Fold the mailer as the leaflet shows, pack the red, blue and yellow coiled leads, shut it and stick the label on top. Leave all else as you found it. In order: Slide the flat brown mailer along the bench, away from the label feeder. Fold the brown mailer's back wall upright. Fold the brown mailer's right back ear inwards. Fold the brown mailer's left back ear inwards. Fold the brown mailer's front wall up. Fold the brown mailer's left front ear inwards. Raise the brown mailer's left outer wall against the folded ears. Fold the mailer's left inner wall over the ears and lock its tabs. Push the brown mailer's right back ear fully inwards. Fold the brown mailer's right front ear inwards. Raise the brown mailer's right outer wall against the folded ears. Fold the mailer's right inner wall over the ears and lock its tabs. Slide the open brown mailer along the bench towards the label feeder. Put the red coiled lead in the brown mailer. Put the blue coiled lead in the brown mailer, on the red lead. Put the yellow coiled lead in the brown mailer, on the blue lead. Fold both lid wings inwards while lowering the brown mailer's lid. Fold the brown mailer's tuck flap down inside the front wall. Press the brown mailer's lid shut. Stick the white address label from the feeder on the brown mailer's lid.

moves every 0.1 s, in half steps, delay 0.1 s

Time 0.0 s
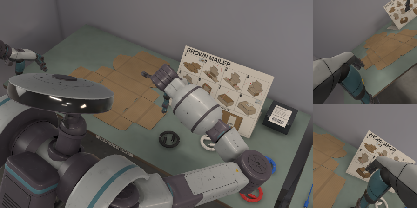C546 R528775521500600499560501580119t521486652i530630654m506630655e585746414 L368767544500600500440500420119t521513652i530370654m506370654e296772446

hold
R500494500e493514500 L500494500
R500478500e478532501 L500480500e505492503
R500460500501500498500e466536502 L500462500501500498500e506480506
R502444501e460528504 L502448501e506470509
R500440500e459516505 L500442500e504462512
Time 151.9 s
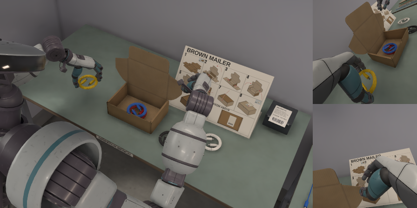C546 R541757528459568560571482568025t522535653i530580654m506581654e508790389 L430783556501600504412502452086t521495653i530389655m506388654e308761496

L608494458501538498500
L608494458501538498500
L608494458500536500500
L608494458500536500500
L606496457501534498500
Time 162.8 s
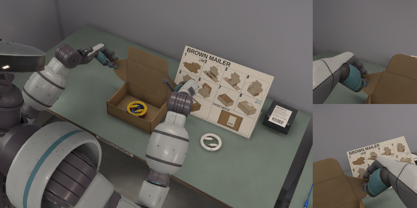C546 R530768531463570561582493557000t521548652i530564653m505566654e497795390 L458767569571570502496507400000t521451653i531435653m505433654e352794471

R468504483494536517500e485506498 L504504463482464496500e547518461
R466504486497536520500e485506502 L506504464481464493500e528510477
R465502488499534521500e483506504 L508502465483464489500e516506486
R464506490501534522500e483506504 L509504466482466487500e511506486
R465506492505534522500e483506504 L512504465484466483500e511506486
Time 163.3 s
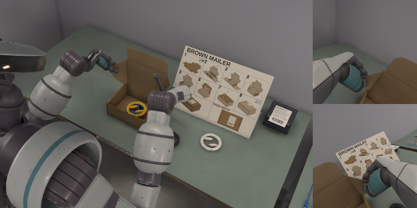C546 R523768526475568569596509526000t521548652i530564653m505566653e494797388 L458767561572568515529491405000t522452653i531435653m505434654e360798463

R463508496508532521500e483506501 L514506466485468482500e509506485
R464512494511530521500e480508495 L515510467489468479500e504508479
R464512494515530518500t505536484i499481491m501489496e478508486 L515510467493470477500t505463482i498519491e500508474
R461518495521530515500e474512474 L515516465497472475500e491512461
R459524494526526511500m502486494e475514461 L514520462503474472500e481514455
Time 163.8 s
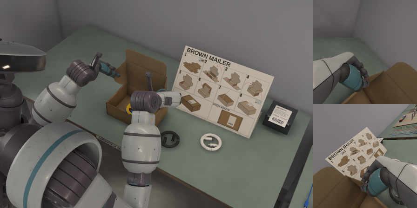C546 R516769524486560579597523500000t521546653i529564653m505567653e489798387 L460768554574560531553477418000t522453653i532436653m505432654e361799459

R463534487530518504500e483516433 L510530461513482471500e450514448
R468542483535508496500e476516410 L504538463524492473500e431516429
R472550480537502490500e465518396 L499544464528500473500t505462482m502518492e427514413
R474554481538498488500t506535483m500485493e454516399 L498548468531502472500e434512405
R478558486536494487500e452510407 L500550474533504473500e440506411
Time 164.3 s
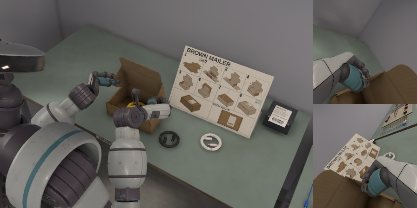C546 R511774519503538593597521489000t520547652i527564653m507569655e483802371 L459774547577539551561479424000t523453653i536436653m506431655e350803444

R481562488534492486500e447508418 L500552477534506476500e442500427
R486568489533492485500e442506431 L501556479534508479500t504462482i492520490m498517492e454498429
R489568491531492484500e439506446 L501556484533510481500
R492552498520490491500e463502468 L504542490520510487500
L505526496506510494500
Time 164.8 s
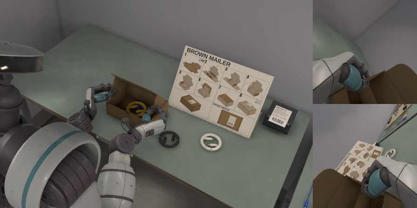C546 R507783515506507600600506493000t520545652i527564653m506568655e467804354 L458784542581508558559493419000t522453653i534435653m508431655e341804424

R500518507
Lt508462482m499518491
hold
R501510506t503519494i501490496m500493497
R502496504t500499500i500499500m500499500 Lt510461482i496520490
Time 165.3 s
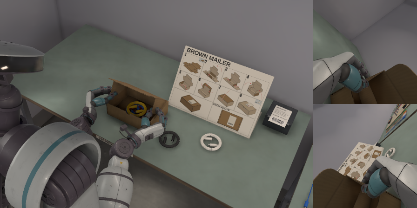C546 R507785514506503600600505494000t519545652i527564653m506568655e462805353 L457785541581503558558495419000t520453653i533435653m506431656e342804420

R504488505i500501500m500501500
hold
Rt502502500i500501500m500502500
Rt502501500i500501500m500502500 Li499520491m502518490
Rt502497499i499506500m500506500
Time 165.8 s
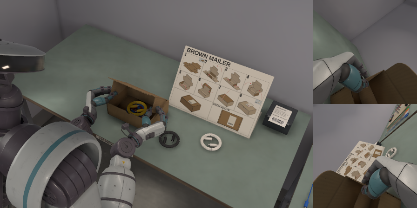C546 R507784515503504600600506497006t517541653i527566653m506570655e466804352 L458785542581503558558495419000t520453653i530435653m505431656e342804420

Rt504493500i500514501m500511500 Lt510462482i501519492
Rt505488500i502520501m500512500 Li504517493
Rt504485500i503518501m500512500 Lt507462482i501519491m499517491
R494498487t503483500i503512501m500511500 Li496520490
R483494466t501485500i501508501m500511500e493496465
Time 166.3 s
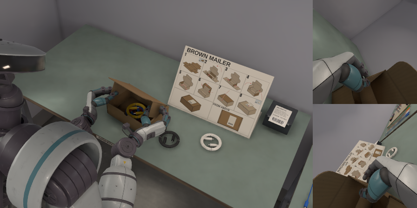C546 R507784515502504600600506498030t522531653i528583654m506582655e467804352 L458786541583504556556494418000t526453653i533435654m508433655e341804421

R474492447t499493500i501507500m500509500e486492447
R470492442t498500500e480492441 Li501518492
R486490447496496495500t498504501e516486439
R515484457487486487500
R540476466481478481500t500502500 Lt503462482i492520490
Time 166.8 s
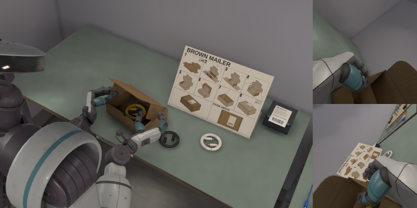C546 R502782504501506600600506498057t522518653i530596654m506596655e466802340 L458787541583504555555494417000t526453653i536437653m506434654e340804422

R549474469478474479500
R546472475476474478500e677426457
R537468485476474478500e678414471
R529464499476474478500e670408492 Lt505462481i496519490
R521458511476474478500e657404512
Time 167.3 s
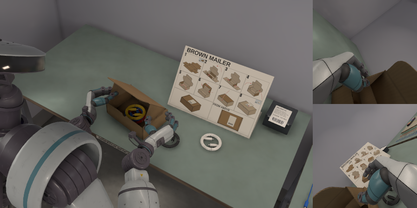C546 R511776496484525596598490519056t522520653i530596654m506596655e504788328 L458786541583504555555494417000t524453653i533436653m506434654e340804422

R517454518476474478500e649400526
R513452520476474478500e637394533
R513454520476474478500e623390536
R515452521476476478500e610388539
R514452523476474478500
